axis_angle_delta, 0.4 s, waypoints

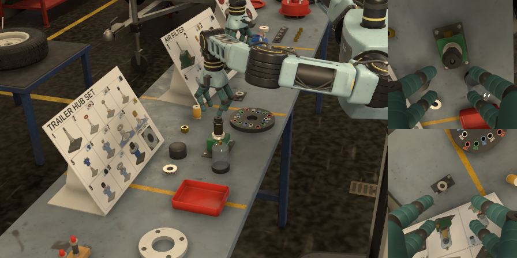R 453 -378 219, 0 0 -100, 69 72 0, 46, tips 19 -31 131, 19 31 131, -19 31 131, -19 -31 131. L 498 0 166, 0 0 -100, -89 45 0, 39, tips 19 28 131, 19 -28 131, -19 -28 131, -19 28 131. Base. Camera 340 1418 904, 14 -86 -50, -99 -14 -4

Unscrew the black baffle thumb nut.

right position: 0.0 0.0 0.0; gripper: 4.6; thumb: 0.0 0.0 -0.1; index: 0.0 0.0 0.0; middle: 0.0 0.0 0.0; ring: 0.0 0.0 0.0
left position: 0.3 -0.2 -3.4; rotation: 0.01 0.01 -1.00 11.3; thumb: 0.0 0.0 0.0; index: 0.0 0.0 0.0; middle: 0.0 0.1 0.0; ring: 0.0 0.0 0.0
base: 0.0 0.0 0.0
